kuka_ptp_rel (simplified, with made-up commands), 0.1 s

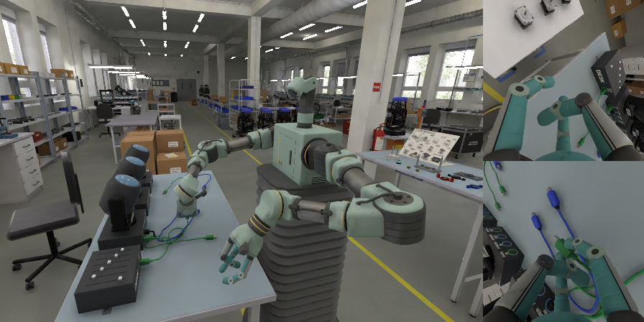R joints 82 6 -106 73 128 -139 36, 524 -137 926, -2 -63 -78, 6 78 -63, 22, tips 0 28 102, 14 2 149, -15 3 149. L joints 80 82 -93 134 63 -71 -95, 465 378 1017, 64 0 -77, 77 0 64, 35, tips 0 -28 102, 21 -12 147, -21 -13 147. Torso joints 437. Base. Camera 574 932 1505, -27 -92 -29, -96 28 1

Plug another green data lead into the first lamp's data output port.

R: PTP_REL {A1 -1.15, A2 1.99, A3 1.78, A4 3.32, A5 -4.84, A6 -0.17, A7 -4.71}
R: GRIP(7.4)
L: PTP_REL {A1 0.04, A2 0.01, A3 0.02, A4 0.01, A5 0.07, A6 -0.03, A7 -0.03}
L: GRIP(35.5)
